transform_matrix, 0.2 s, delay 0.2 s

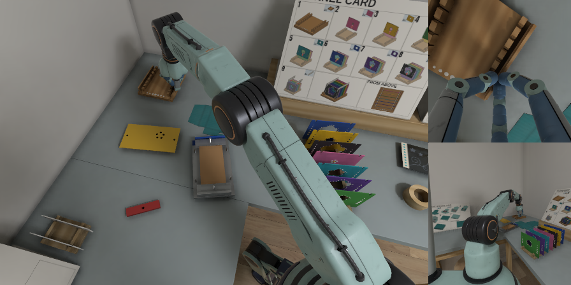R 666 -306 46, 22 -15 -96, -91 -40 -15, 3, tips 0 -12 147, 6 3 147, -8 5 148. Base. Camera 169 139 638, 33 -45 -83, -81 -59 0
matrix: 0.359 -0.906 0.224 0.666 -0.905 -0.397 -0.155 -0.306 0.229 -0.147 -0.962 0.046; gripper: 0.003; thumb: 0.000 -0.012 0.147; index: 0.006 0.003 0.147; middle: -0.008 0.005 0.148
base: 0.000 0.000 0.000

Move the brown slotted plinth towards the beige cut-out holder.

matrix: 0.359 -0.906 0.224 0.666 -0.905 -0.397 -0.155 -0.306 0.229 -0.147 -0.962 0.045; gripper: 0.047; thumb: 0.000 -0.032 0.147; index: 0.027 0.016 0.147; middle: -0.027 0.016 0.147
